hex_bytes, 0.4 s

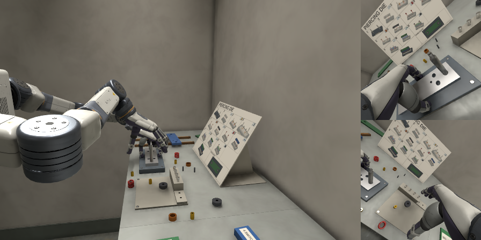R -116 267 732, 0 100 0, 97 0 25, 96, tips 15 -12 123, 21 106 124, 4 106 125, -13 107 122, -28 104 102. L -139 392 1003, 2 100 2, -99 2 -17, 65, tips 15 -7 124, 23 -86 126, 6 -87 126, -10 -40 66, -22 -39 60. Base. Camera 1209, 0 22 98, 100 0 0

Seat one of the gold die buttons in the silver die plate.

8008008008008008000008008008008008008008008008008008008008008008007FA7EF73C80080080055C800800800800800800800800800800800800800800800800800800
